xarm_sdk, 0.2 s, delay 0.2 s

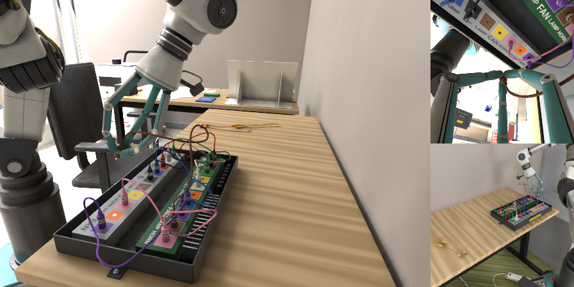R 240 -401 156, -48 13 -87, -46 -88 12, 8, tips 0 -10 198, 9 4 198, -9 6 199. Base. Camera 186 -887 346, 44 82 -36, 89 -46 2
arm.set_servo_cartesian([239.8, -400.7, 156.1, 172.0, 29.0, -31.7])
arm.set_gripper_position(37)
arm.move_thumb(0.0, -10.0, 197.8)
arm.move_index(8.6, 4.1, 198.2)
arm.move_middle(-9.2, 6.3, 198.7)
base.move(0.0, 0.0, 0.0)

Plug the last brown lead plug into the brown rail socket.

arm.set_servo_cartesian([274.6, -360.5, 130.9, 157.8, 5.8, -65.1])
arm.set_gripper_position(39)
arm.move_thumb(0.0, 3.9, 192.6)
arm.move_index(-10.8, -6.3, 189.3)
arm.move_middle(11.6, -6.9, 188.8)
base.move(0.0, 0.1, 0.0)
